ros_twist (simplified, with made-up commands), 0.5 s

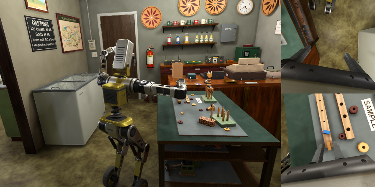R 407 -389 78, 46 21 -86, 42 -91 0, 30. L 448 191 368, 0 0 -100, 0 100 0, 110. Base. Camera -1117 -907 635, 81 50 -30, 52 -86 -5

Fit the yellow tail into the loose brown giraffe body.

right_twist: {linear: {x: -0.001, y: -0.001, z: -0.034}, angular: {x: 0.00, y: 0.00, z: 0.00}}
right_gripper: {position: 0.030}
left_twist: {linear: {x: 0.000, y: 0.000, z: 0.000}, angular: {x: 0.00, y: 0.00, z: 0.00}}
left_gripper: {position: 0.110}
cmd_vel: {linear: {x: 0.000, y: 0.000}, angular: {z: 0.000}}
